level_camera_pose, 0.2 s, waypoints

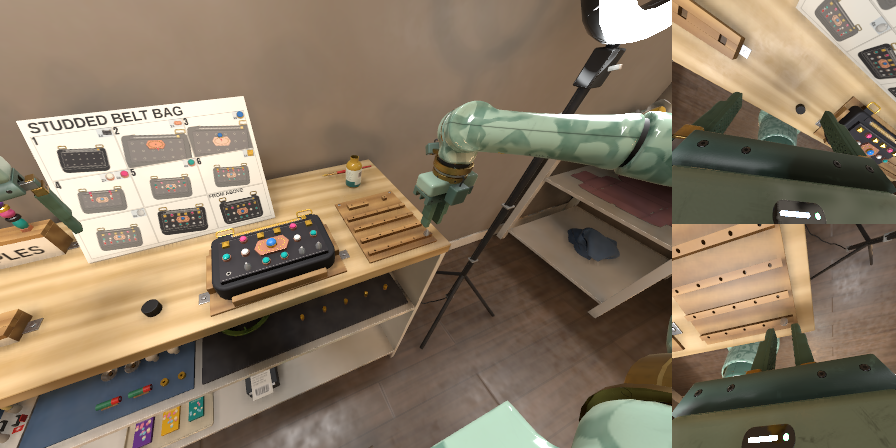R 220 376 403, -1 100 -1, 93 1 36, 22. L -455 261 227, 0 100 0, 74 0 67, 110. Base. Camera 1281, 0 70 72, 100 0 0
R555594351499600499593501536022 L386565307500600500574500567110 B500500500

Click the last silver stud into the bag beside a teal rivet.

R555597351499600500593501536022
